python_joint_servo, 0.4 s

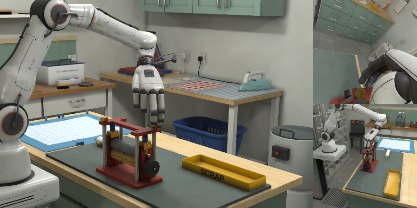R joints -1 23 88 -65 112 95, 576 -111 243, 2 0 -100, -58 -82 -1, 37, tips 21 38 176, 34 96 178, 9 96 178, -14 57 94, -30 56 85. Torso joints 578. Base. Camera -561 -1324 660, 67 71 -21, 73 -68 1
arm.servo_j([-0.018, 0.400, 1.544, -1.143, 1.950, 1.665])
arm.gripper.move(0.037)
arm.move_thumb(0.021, 0.038, 0.176)
arm.move_index(0.034, 0.096, 0.178)
arm.move_middle(0.009, 0.096, 0.178)
arm.move_ring(-0.014, 0.057, 0.094)
arm.move_little(-0.030, 0.056, 0.085)
torso.move(0.578)
base.move(0.000, 0.000, 0.000)

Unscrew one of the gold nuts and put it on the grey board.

arm.servo_j([0.119, 0.636, 1.191, -1.142, 2.523, 1.905])
arm.move_index(0.034, 0.095, 0.178)
arm.move_middle(0.009, 0.097, 0.178)
